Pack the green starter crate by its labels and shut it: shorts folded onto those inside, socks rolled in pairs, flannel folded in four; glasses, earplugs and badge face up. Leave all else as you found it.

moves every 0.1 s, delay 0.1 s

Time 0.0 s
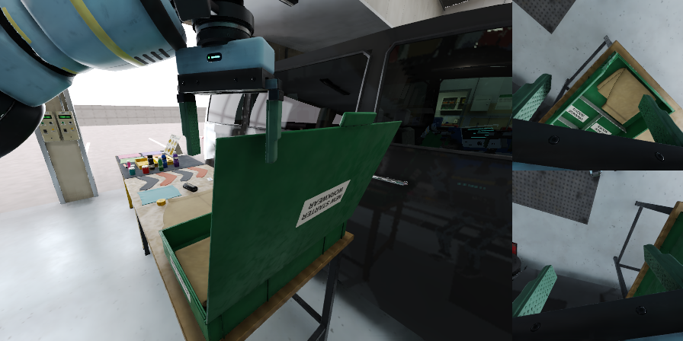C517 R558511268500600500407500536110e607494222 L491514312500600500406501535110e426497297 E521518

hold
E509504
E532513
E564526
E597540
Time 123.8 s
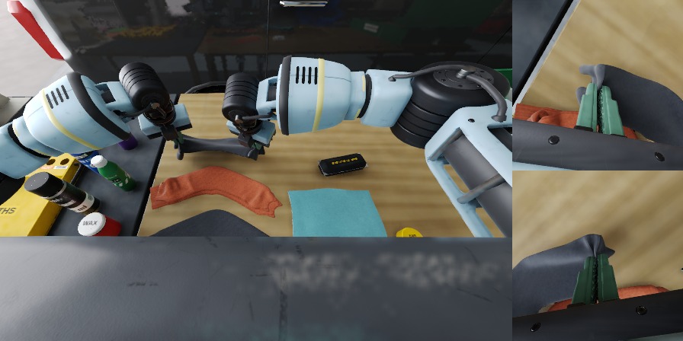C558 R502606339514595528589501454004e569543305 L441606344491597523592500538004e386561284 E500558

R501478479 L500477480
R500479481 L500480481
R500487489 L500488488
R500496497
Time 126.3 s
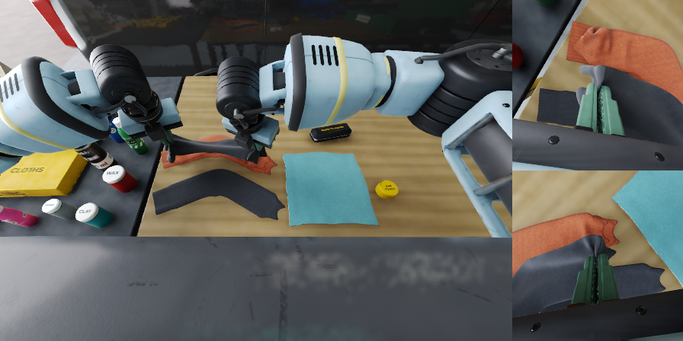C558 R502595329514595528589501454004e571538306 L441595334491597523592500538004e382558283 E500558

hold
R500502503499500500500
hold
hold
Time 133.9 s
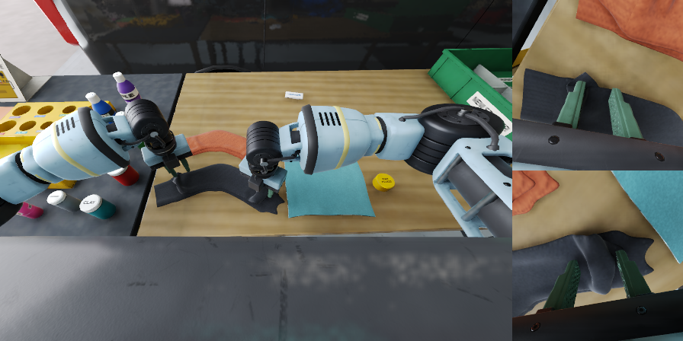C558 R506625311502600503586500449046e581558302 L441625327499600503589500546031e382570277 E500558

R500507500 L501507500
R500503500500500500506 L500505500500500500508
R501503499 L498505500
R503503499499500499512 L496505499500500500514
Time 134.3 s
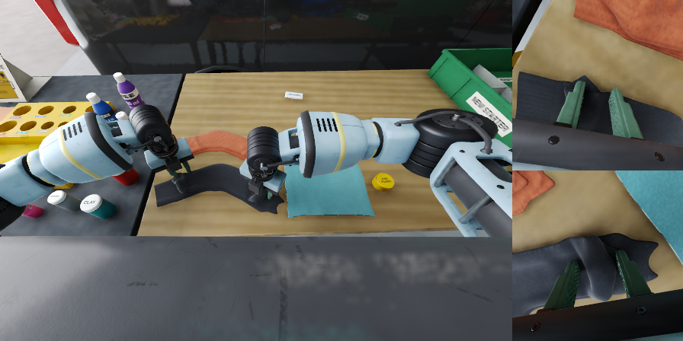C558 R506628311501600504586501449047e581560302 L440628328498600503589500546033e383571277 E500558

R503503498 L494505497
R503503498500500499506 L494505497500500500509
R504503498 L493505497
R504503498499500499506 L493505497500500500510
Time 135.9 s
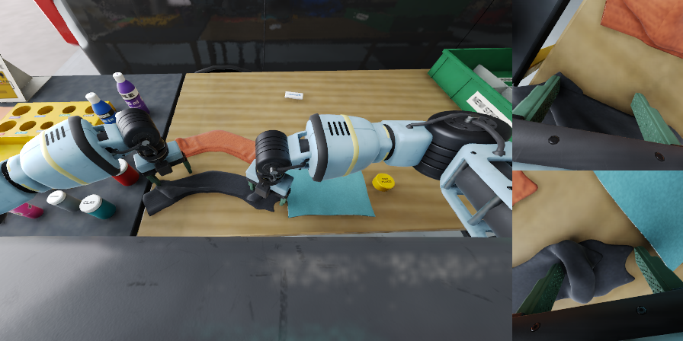C558 R510627308500600503587501450089e585560300 L434627324498600503588501547090e378569273 E500558

R498467501e499479505 L500467501
R498466500e500480504 L502466501
R499467500 L502466501
R499469501 L502468501
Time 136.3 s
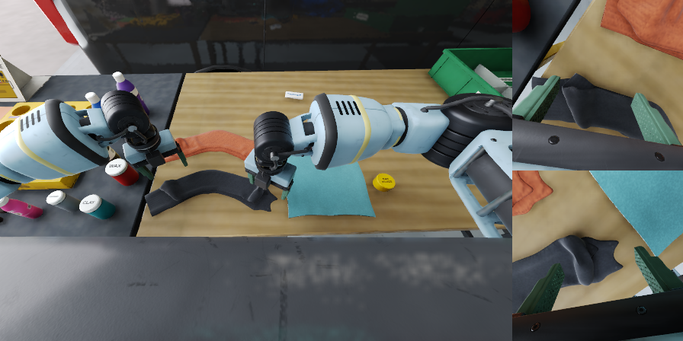C558 R510614308502600503587500450088e585552302 L435615324498600503588500547090e377564274 E500558

R499482501 L501482500
R499494500 L500494500
hold
hold
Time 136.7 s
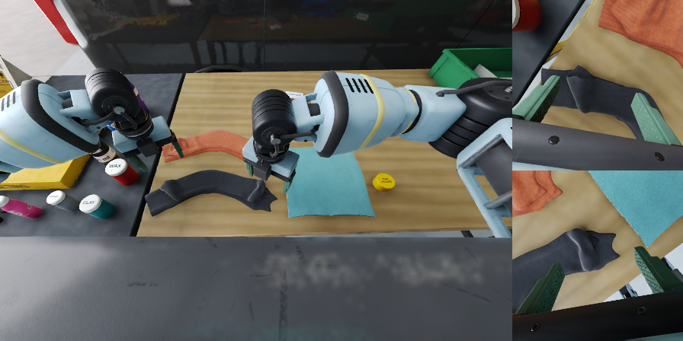C558 R509606308502600503587500450088e585548302 L435606324498600503589500547090e377561275 E500558

hold
B500497500
B500493501
B499488501
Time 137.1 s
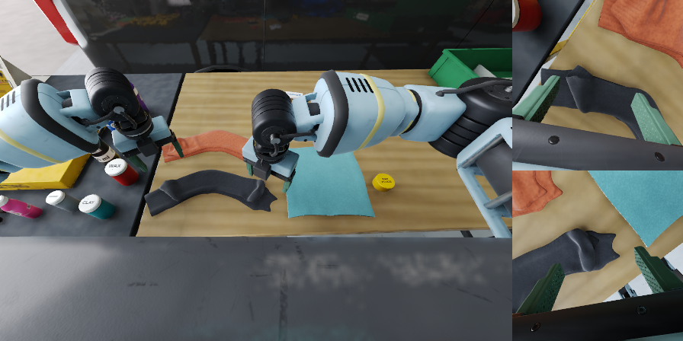C558 R509606308502600503587499450088e585548302 L435606325498600503589500547090e377561275 E500558

B498483501
B498478501
B498475502
B498471502
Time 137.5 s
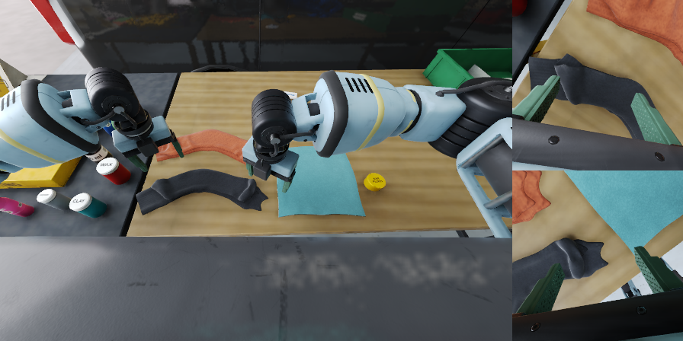C558 R509606308502600503587500450088e584548303 L435606325498600503589500547090e376561276 E500558

B497468502
B497466503
B497465503
B497464503
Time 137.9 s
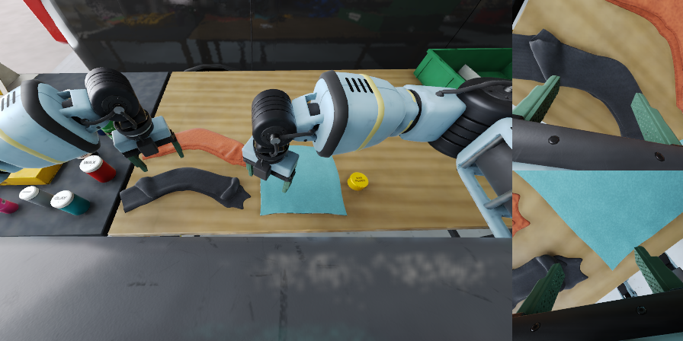C558 R509606308502600503587500450088e583548303 L435606325498600503589500547090e375561276 E500558

B497464502
B497465502
B497466502
B497467503
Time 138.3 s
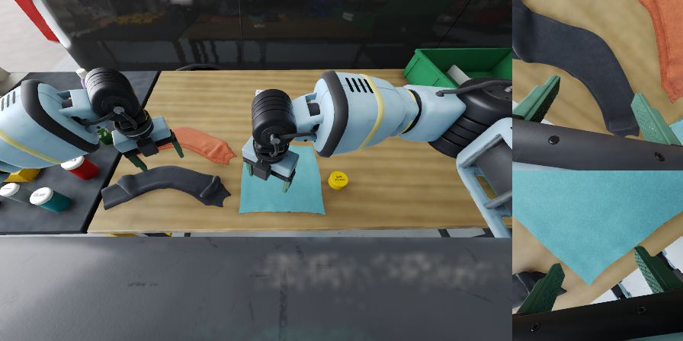C558 R509606308502600503587500450088e583548302 L435606324498600503589500547090e375561276 E500558

B498470503
B498474502
B498477501
B498482501
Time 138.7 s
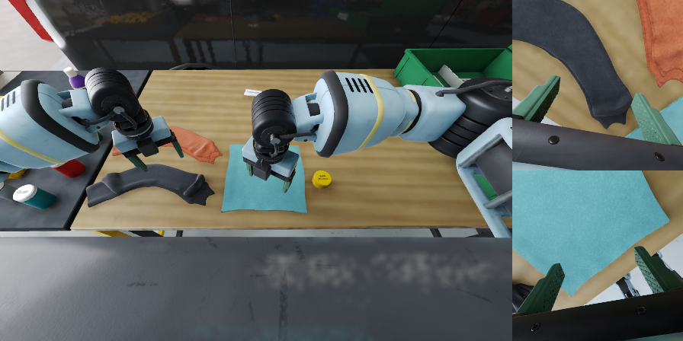C558 R509606308502600503587500450088e584548302 L435606324498600503588500547090e375561275 E500558

B499486501
B499491501
hold
hold
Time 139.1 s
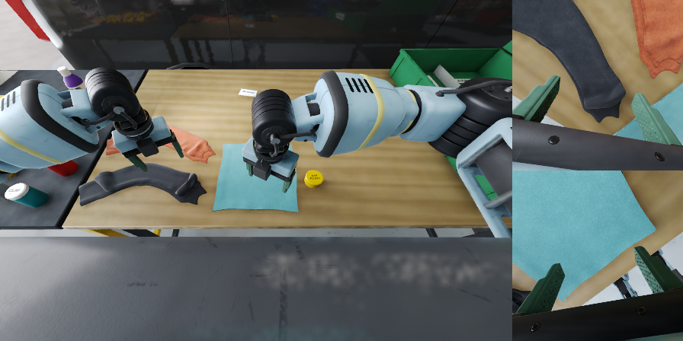C558 R509606308502600503587500450088e584548302 L435606324498600503588500547090e376561275 E500558

hold
hold
hold
R516498504503495500497 L505501496500506500493
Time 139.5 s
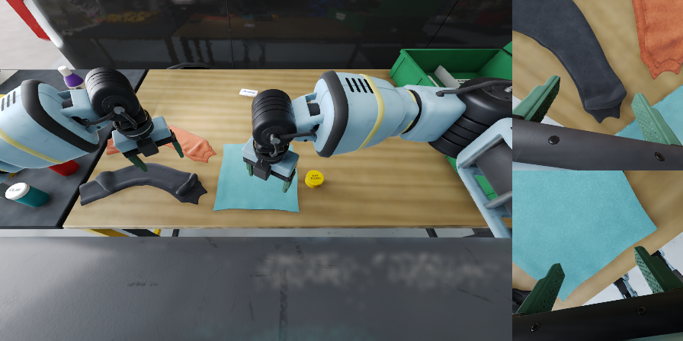C558 R509606308502600503587500450088e585548302 L435606324498600503589500547090e377561275 E500558

R531495509506490499500 L510503492500513500486
R537494511506489499500 L513504491500515500500
R537495511506489499500 L513503491501515500493
R536495510507489498500 L511503491501515500500
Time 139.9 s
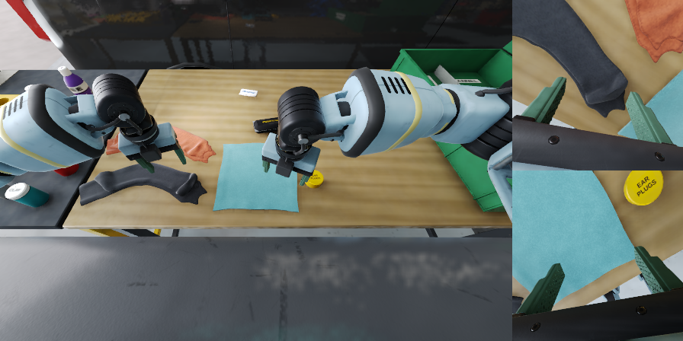C558 R522604312502599511593502462088e595545299 L439607321499600503595500530070e377562276 E500558

R536494510507489498500 L511504491500515500493
R536495511506489499492 L512504491500515500500
R537495511506489499489e534492477 L512504491500515500494
R536495510507489498500e532491476 L512504491500515500500
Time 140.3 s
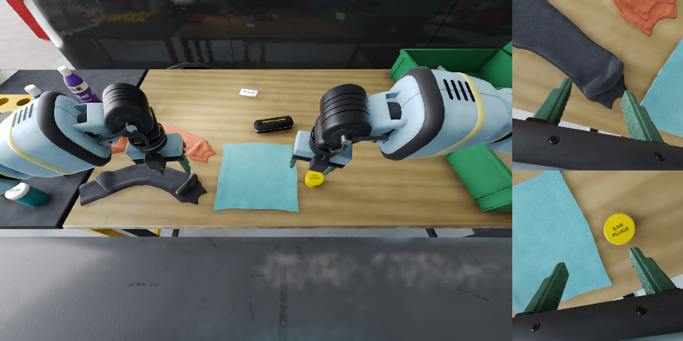C558 R538602317501598521598504479074e611543291 L444609317500600504600500507057e379563277 E500558

R536494510507489498497 L512504491500515500493
R536495510506489499500 L511503491500515500500
R536494511506489499497 L512503491500515500493
R535494510507489499500 L512504491501514500500
